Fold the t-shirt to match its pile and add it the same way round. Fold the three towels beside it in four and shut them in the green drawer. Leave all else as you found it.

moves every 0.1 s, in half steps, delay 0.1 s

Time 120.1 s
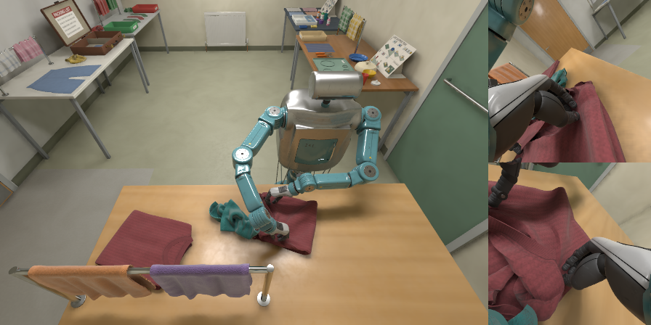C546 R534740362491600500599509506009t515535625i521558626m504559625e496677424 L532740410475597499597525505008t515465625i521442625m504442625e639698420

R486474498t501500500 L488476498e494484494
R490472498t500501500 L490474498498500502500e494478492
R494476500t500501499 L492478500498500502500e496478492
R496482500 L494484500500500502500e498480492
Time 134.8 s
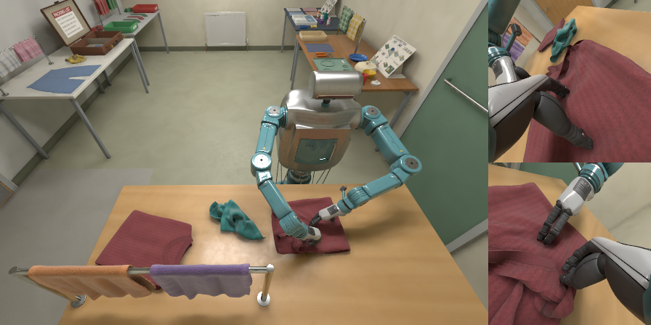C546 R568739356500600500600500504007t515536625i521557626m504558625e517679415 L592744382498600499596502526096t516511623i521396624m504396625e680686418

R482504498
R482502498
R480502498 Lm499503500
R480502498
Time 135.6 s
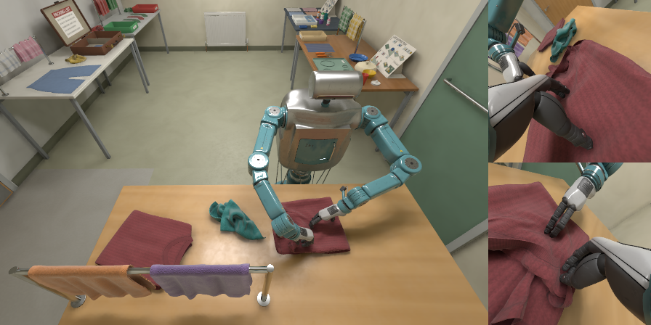C546 R560740355500600500600500504006t515536625i521557626m504558625e513680416 L592744382498600499596502526096t516511623i521396624m504395625e680686418

R478502496
R478502496
R480504496
R482504496
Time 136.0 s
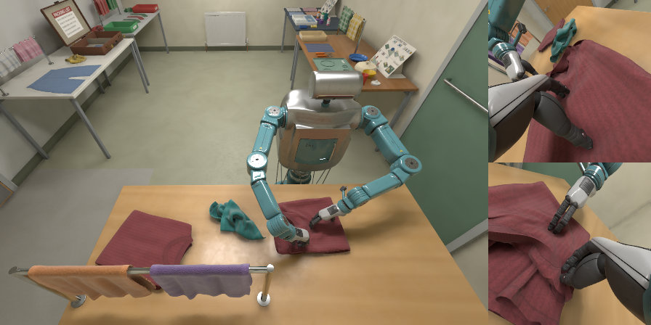C546 R556740355500600500600500504006t515536625i521557626m504558625e512680417 L592744382498600499596502526096t516511623i521396624m504395625e680686418

R482502496
R480502496
R480502496 Lm498503501
R480502496
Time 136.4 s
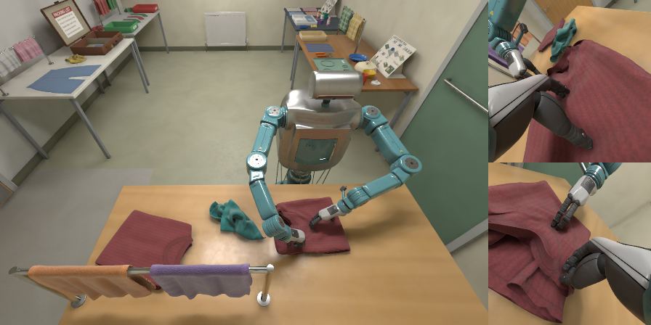C546 R551741354500600500600500504006t515536625i521557626m504558625e512680417 L592744382498600499596502526096t516511623i521396624m504395625e680686418

R480504496t499500499
R480504496
R482502496 Lm499502501
R482502496t500500501
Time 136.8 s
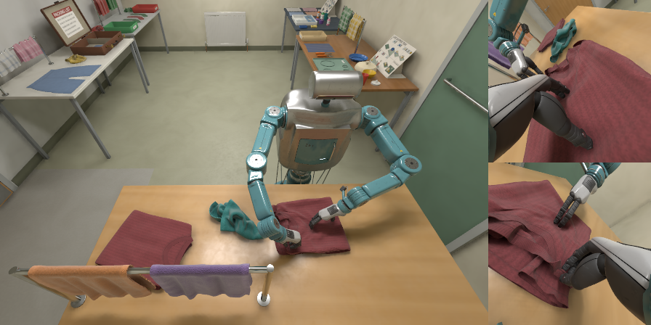C546 R547741354500600500600500504006t515536624i521557626m504558625e512680417 L592744382498600499597502526096t516511623i521396624m504396625e680686418

R480504496t500499501
R480504496t501502499i500497499m500499500
R480502496t501505499i500495499m500498500 Lm500502501
R480502496t501500500i500501500m500500501
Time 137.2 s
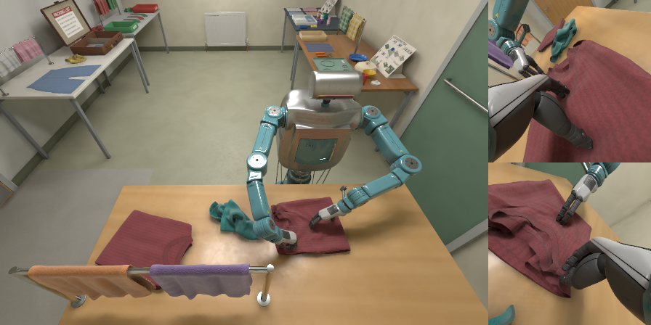C546 R543742353500600500600500504006t515536624i521557625m504558625e513680417 L592744382498600499597502526096t516511623i521396624m504396625e680686418

R480504496t500498501
R480504496i500503501m500501500
R482504496i500501500
R484502496
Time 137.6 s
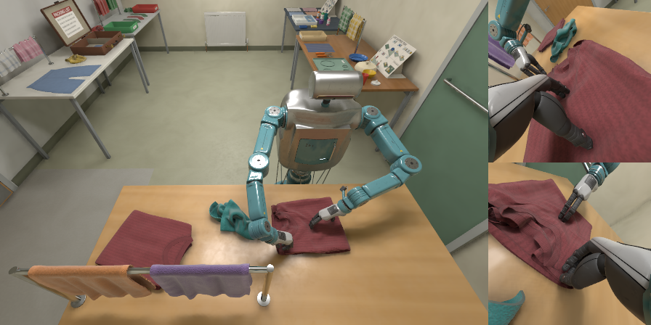C546 R539742352500600500600500504006t515536624i521558625m504557626e515681416 L592744382498600499596502526096t516511623i521396624m504396626e680686418

R486502496
R490504498
R494504498
hold
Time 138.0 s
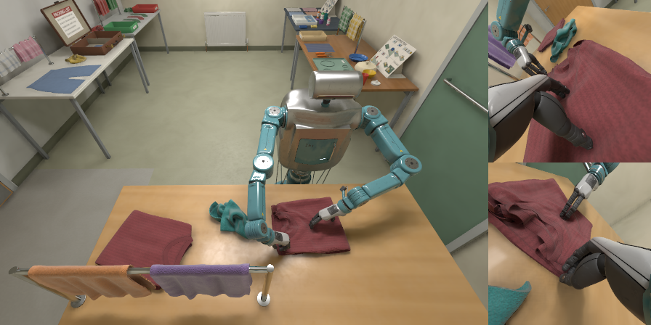C546 R535743352500600500600500504007t515536625i521557625m504558625e520681415 L592744382498600499596502526096t516511623i521396624m504396626e680686418

R500500498500498500500
hold
hold
Lm499502500
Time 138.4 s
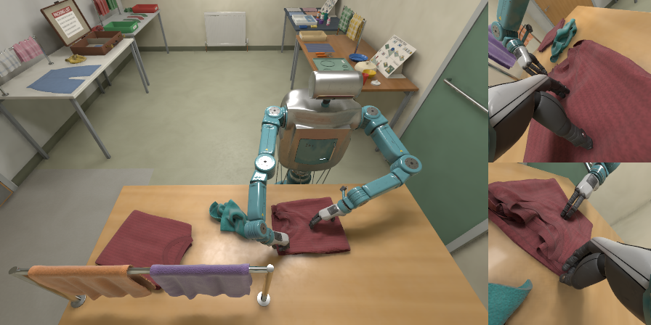C546 R535743352500600500600500505007t515536625i521558625m504558625e521681414 L592744382498600499596502526096t516511623i521396624m504396626e680686418

R498496498500502500500e484498500
R498486498500504500500e446494510
R498474506502508500500e418490520
R500464512500510500500
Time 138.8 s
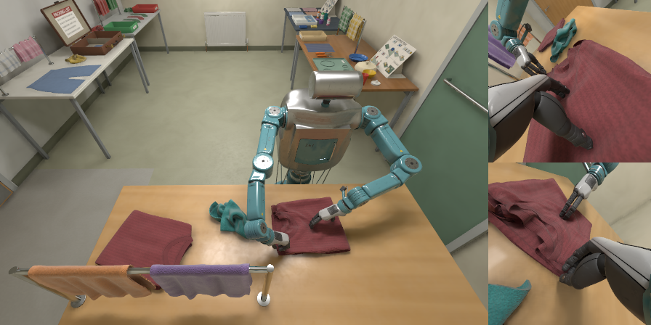C546 R535741352500600500600500503007t515536625i521558625m504558625e512679417 L592744382498600499596502526096t516511623i521396624m504396625e680686418

R502460516500510498500
R504462522500508498500
R508462526
R512464532500502500500
